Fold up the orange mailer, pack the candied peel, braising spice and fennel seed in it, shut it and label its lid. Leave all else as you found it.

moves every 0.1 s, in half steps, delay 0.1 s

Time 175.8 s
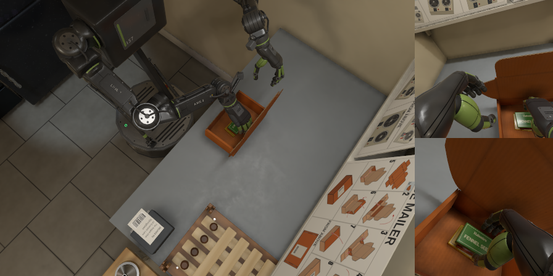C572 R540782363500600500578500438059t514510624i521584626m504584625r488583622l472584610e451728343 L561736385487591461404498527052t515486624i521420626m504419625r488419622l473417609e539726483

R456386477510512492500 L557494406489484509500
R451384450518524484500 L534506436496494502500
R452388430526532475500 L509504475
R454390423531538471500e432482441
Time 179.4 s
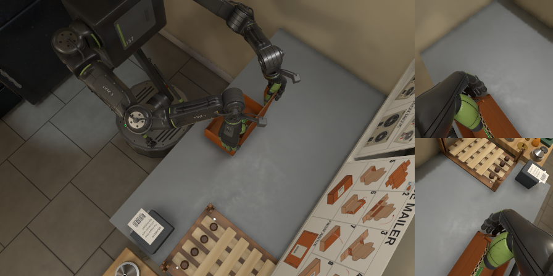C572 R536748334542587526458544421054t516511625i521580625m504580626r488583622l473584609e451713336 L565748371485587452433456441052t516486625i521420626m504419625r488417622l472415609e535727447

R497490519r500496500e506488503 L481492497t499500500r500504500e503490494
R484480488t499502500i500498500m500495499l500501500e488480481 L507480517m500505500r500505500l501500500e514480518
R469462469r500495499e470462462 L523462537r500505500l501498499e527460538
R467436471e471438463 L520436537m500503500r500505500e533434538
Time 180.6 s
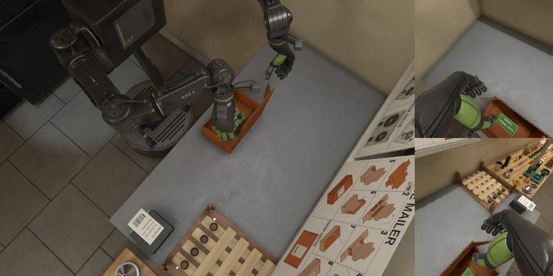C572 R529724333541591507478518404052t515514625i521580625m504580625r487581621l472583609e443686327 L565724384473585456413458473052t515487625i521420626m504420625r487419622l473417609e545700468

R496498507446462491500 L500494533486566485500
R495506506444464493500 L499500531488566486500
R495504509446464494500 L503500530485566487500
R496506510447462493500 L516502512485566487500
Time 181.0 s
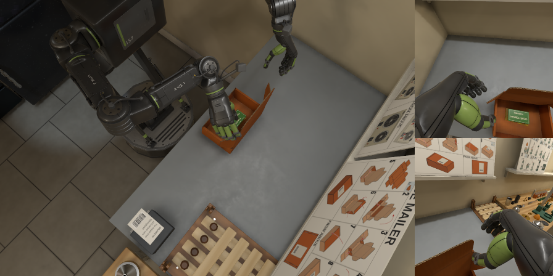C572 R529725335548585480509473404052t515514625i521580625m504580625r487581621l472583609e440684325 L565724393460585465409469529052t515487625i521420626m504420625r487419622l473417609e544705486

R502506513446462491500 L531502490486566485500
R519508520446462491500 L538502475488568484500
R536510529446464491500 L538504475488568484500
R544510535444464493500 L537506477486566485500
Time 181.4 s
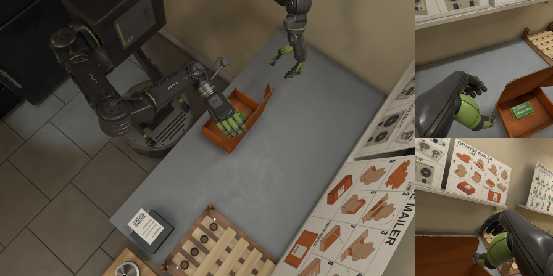C572 R532726338559573465528441424052t515514625i521580625m504580625r487581621l472583609e439685325 L572725390455586478429480567052t515487625i521420626m504420625r487419622l473417609e544707483

R543510536446462494500 L537504480486564485500
R538508532450464493500e518524510 L533502481488562484500
R536508529453468493500e509544502 L530500481488558484500
R542514543466476493500e519566509 L519500485492540488500
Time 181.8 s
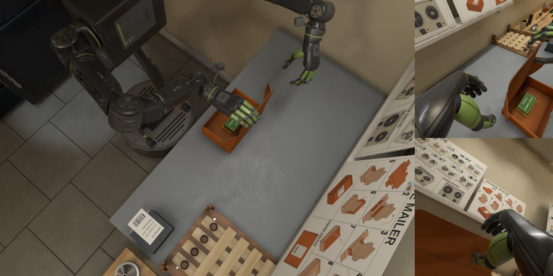C572 R542728345573554458541417462052t515514625i521580625m504580625r487581621l472583609e445687328 L580727386456589491466493594052t515487625i521420626m504420625r487419622l473417609e545706468

R554522565481486497500e541570535 L505500494497518494500e494480465
R548514560491494498500 Le498492487
R522512533 L497504506
hold
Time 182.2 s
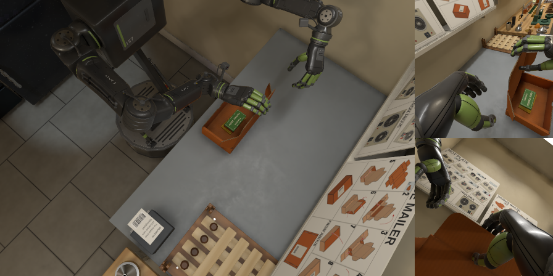C572 R553732356577547458542412478052t515514625i521580625m504580625r487581621l472583609e452699334 L583728385457590494479497598052t515487625i521420626m504420625r487419622l473417609e544703459

R493496496
hold
hold
hold
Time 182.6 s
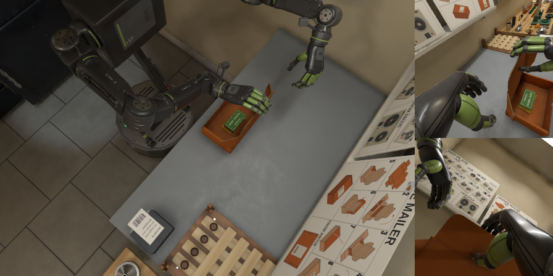C572 R552732356578547458542412478052t515514625i521580625m504580625r487581621l472583609e452699334 L582727385458590494479497598052t515487625i521420626m504420625r487419622l473417609e544703459

hold
R497496500
hold
hold
hold
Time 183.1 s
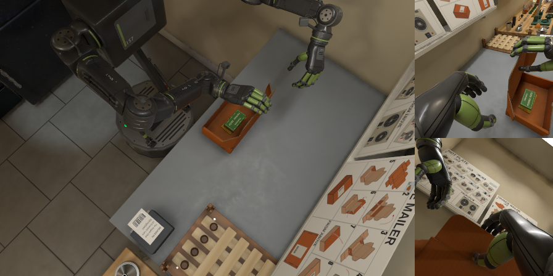C572 R552732356578547458542412478052t515514625i521580625m504580625r487581621l472583609e452699334 L582727385458590494479497598052t515487625i521420626m504420625r487419622l473417609e544703459

R485516508t500493499i500507500m500507500r500507500l500506500
R472534516500498500500t500481499i500519500m500519500r500518500l500516495e493538496
R470532519t501478499i500523499m500524500r500520500l500517493e490540493
R472518516t501483499l501510495e491528495
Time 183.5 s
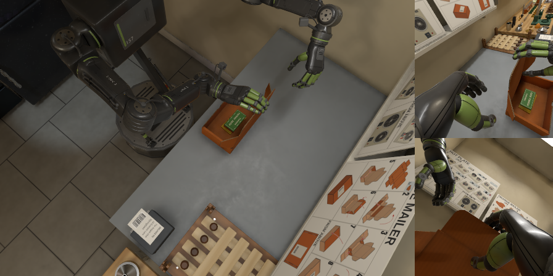C572 R549736358578547459542412478078t515501624i521594626m504594626r487594622l472594607e451703334 L582727385458590494479497598052t515487625i521420626m504420625r487419622l473417609e544703459

R470510521t500491499i500508499r500507500l500506497
R466506526r500505500l500503499
R469512523i500502499r500504500l499503499
R478518515l499505497
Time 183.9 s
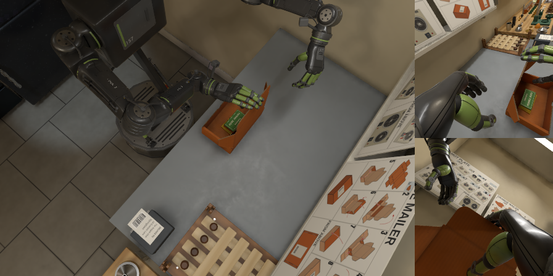C572 R543739363578547459542412478096t515488623i521608623m504606625r487606622l473601604e450707333 L582727385458590494479497598052t515487625i521420626m504420625r487419622l473417609e544703459

R486524509i500498501l498506497
R489530506i500495502l498505497e496532504
R486540509i500491503e490542502
R481552512i501487505e490552508
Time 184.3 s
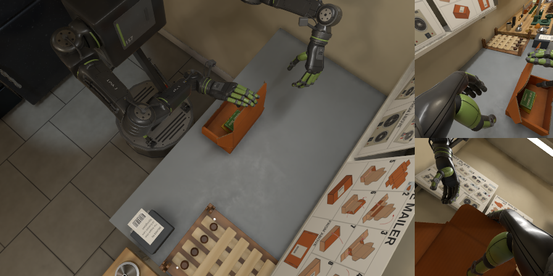C572 R540742365579545458540411479096t515488623i521617619m504607625r487610620l472608600e449711334 L582727385458590494479497598052t515487625i521420626m504420625r487419622l473417609e544703458

R475566515i500483507r501494502l499498502e485562508
R477576514i501481508r501491503l500496503e482566511
R483568509i500478507m500497501r500493502l500496503e488552513
R489560506i500483504r500498501l501498501e488546513
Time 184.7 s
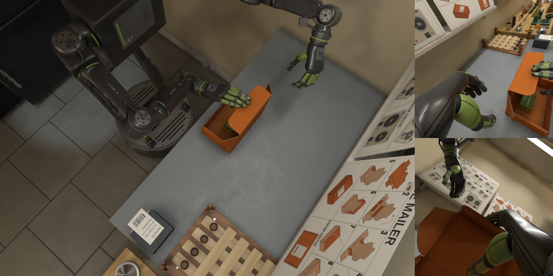C572 R535753369578546459541411479096t515488623i522606624m504608625r488606622l471606601e446723335 L582727385458590494479497598052t515487625i521420626m504420625r487419622l473417609e544703458

R494558500m500497501e484552515
R501554496m500499500r500502500
R503536494m501500500r500502499
R497512497m500499500
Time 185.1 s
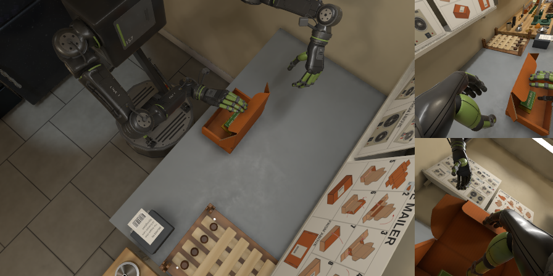C572 R535764369578546459541411478096t515488623i521596626m504607625r488606622l472605602e444732338 L582727385458590494479497598052t515487625i521420626m504420625r487419622l473417609e544703459

R481476512i499499501
R463448526i499501500
R463426526i500510498
R474416517i500511497e493482483
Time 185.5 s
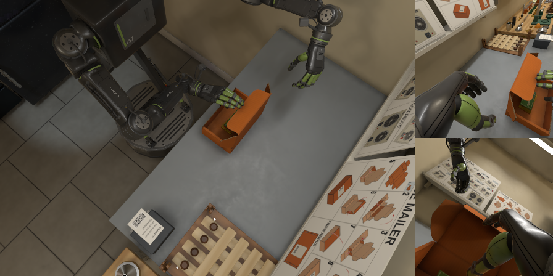C572 R530758372578547459542412478096t515488623i521595627m504607625r488607621l472605602e443732337 L582727385458590494479497598052t515487625i521420626m504420625r487419622l473417609e544703458

R482410511
R486416509
R492446506i500503499
R496478502
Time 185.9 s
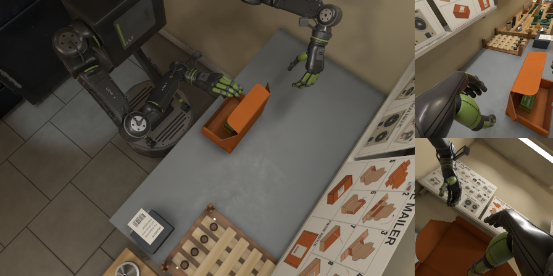C572 R527741375578547459542412478096t515488623i521603625m504606625r488607621l472605602e442727334 L582727385458590494479497598052t515487625i521420626m504420625r487419622l473417609e544703459

hold
hold
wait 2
R496498502
L493496502
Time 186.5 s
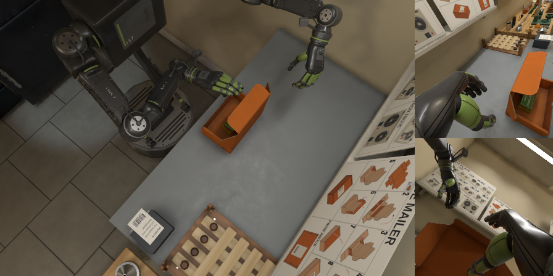C572 R527740375578547459542412478096t515488623i521606624m504606625r488607621l472605602e442727333 L582727385458590494479497598052t515487625i521420626m504420625r487419622l473417609e544703459

hold
hold
L497498500
hold
